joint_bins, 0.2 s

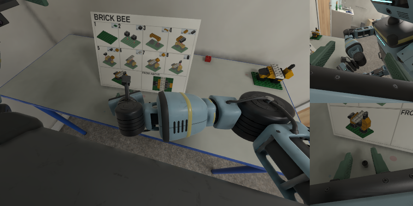R joints 106 -6 -98 102 -164 75 83, 456 214 65, 68 49 -54, 59 -81 0, 41. L joints 65 52 16 105 -33 95 -36, 377 323 370, -13 -99 -7, -99 13 0, 110. Torso joints 314. Base. Camera 210 18 450, 52 14 -84, 26 -97 0

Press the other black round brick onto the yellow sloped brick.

128 128 128 128 128 128 128 96 128 128 128 128 128 128 128 255 128 128 128 128
